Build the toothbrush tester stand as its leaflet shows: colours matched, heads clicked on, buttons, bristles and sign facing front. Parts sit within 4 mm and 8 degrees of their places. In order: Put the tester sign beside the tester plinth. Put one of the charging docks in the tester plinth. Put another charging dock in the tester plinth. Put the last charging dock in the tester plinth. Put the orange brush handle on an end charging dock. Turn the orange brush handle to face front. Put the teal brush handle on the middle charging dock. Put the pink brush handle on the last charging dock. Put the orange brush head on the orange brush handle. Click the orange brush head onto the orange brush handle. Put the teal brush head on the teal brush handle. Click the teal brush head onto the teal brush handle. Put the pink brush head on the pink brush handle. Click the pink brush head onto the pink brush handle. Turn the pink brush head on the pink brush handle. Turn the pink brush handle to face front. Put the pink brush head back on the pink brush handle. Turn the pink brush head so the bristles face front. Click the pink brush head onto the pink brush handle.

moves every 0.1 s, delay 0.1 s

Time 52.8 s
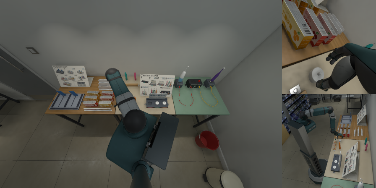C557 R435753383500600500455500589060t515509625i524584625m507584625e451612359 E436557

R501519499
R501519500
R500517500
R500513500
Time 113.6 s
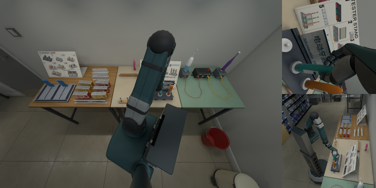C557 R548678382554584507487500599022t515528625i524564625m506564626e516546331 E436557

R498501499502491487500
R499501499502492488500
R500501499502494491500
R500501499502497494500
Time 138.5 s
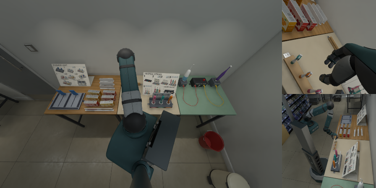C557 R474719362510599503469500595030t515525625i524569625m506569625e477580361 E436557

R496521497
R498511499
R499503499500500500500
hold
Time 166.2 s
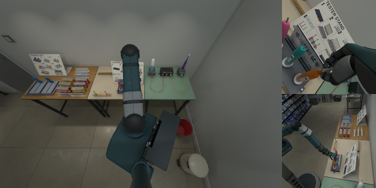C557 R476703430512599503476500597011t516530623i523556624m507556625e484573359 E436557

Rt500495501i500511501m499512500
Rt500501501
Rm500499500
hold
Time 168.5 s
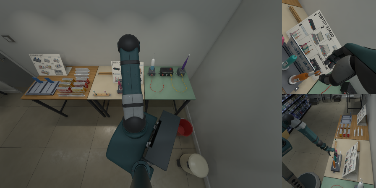C557 R477681429512599503477500597031t516524625i523570626m506569625e485557348 E436557

hold
R500500500
hold
B501500500
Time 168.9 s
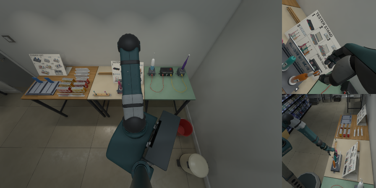C557 R477680429511599503478500598031t516524625i523570626m506569625e485556348 E436557

B510500500
B524500500
B534500500
B534500500
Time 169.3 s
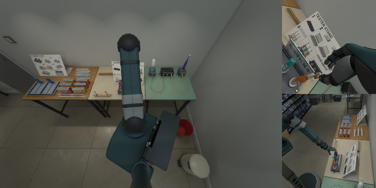C557 R476679429510599503478499598031t516524625i523570626m506569625e483556349 E436557

B524500500
hold
hold
hold
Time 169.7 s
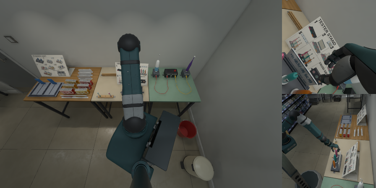C557 R477680428511599502478500598031t516524625i523570626m506569625e486556347 E436557

hold
hold
hold
hold
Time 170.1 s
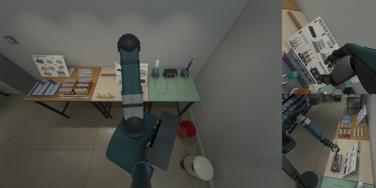C557 R477680429511599503478500598031t516524625i523570626m506569625e486556347 E436557

hold
hold
R488504498500498500500
R476508495500495500500
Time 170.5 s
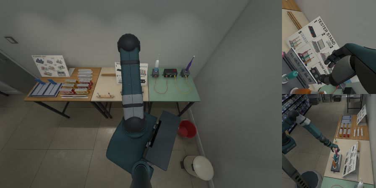C557 R477680429511599503478500598031t516524625i523570626m506569625e485556348 E436557

R463512492500493500500
R454515490500491500500
R449516489500490500500
R448517489500490500500
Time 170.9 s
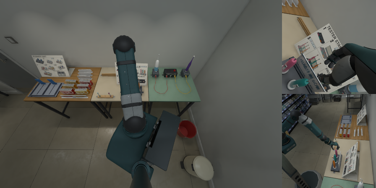C557 R462685426511599504468500595031t516524625i523570626m506569625e478559349 E436557

R448516489500490500500
R447517488500490500500
R447517488500490501500
R447517488500490501500
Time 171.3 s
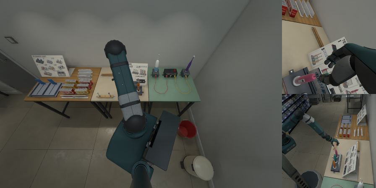C557 R440692421510599505454500589031t516524625i523570626m506569625e466565350 E436557

R448516489500490500500
R448516488500491500500
R447517488500491501500
R447517488501491501500
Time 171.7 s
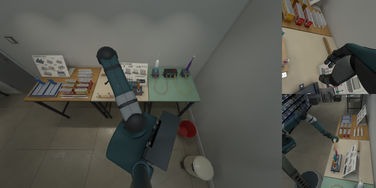C557 R417699417509599506441501581031t516524625i523570626m506569625e454572350 E436557

R448516488500491501500
R448516488500492500500
R448517488500492501500
R449518488500492501500
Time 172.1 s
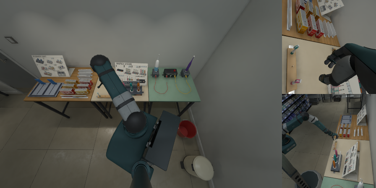C557 R395707412508599507431501572031t516524625i523570626m506569625e443583348 E436557

R451519489501492500500
R454521490501493500500
R462524491500495501500
R471525493500496501500
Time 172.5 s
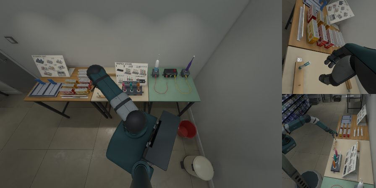C557 R374716408508599508423501563031t516524625i523570626m506569625e433597345 E436557

R483523496
R493520497
R498512499
hold
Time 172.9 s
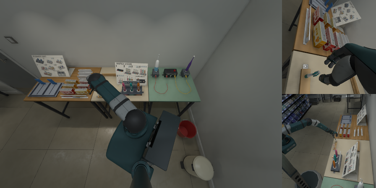C557 R365726406507599508420501561031t516524625i523570626m506569625e430610343 E436557

hold
hold
R502508500
R503517500
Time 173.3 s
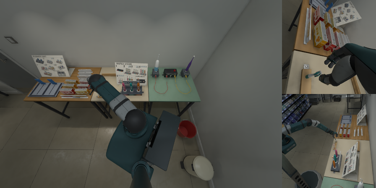C557 R365727406506599508421500561031t516524625i523570626m506569625e430611343 E436557

R502522500
R501523500
R500524500
R500523500
